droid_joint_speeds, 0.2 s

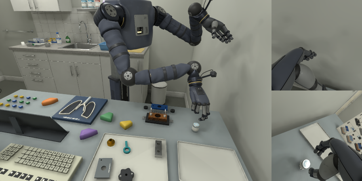R joints 34 8 -44 83 -7 -95 76, 589 -113 105, 0 -1 -100, 77 -63 0, 44, tips 15 17 124, 24 76 125, 6 76 126, -10 40 66, -22 39 59. L joints 51 38 -36 134 24 -113 126, 532 184 420, 60 -45 -66, -50 -86 13, 96, tips 15 12 123, 21 -106 124, 4 -106 125, -13 -107 122, -28 -104 102. Torso joints 856. Base. Camera 758 -741 535, -60 65 -46, 73 68 0

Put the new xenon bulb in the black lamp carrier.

[-0.04, -0.04, -0.05, -0.22, -0.04, 0.21, 0.09, 0.55, 0.000, 0.000, 0.000, 0.000, 0.000, 0.000, 0.000, 0.000, 0.000, 0.000, 0.000, 0.000, 0.000, 0.000, 0.000, 0.00, 0.01, 0.01, -0.01, 0.01, 0.00, -0.01, 0.00, 0.000, 0.000, 0.000, 0.000, 0.000, 0.000, 0.000, 0.000, 0.000, 0.000, 0.000, 0.000, 0.000, 0.000, 0.000, -0.005, 0.000, 0.000, 0.00]
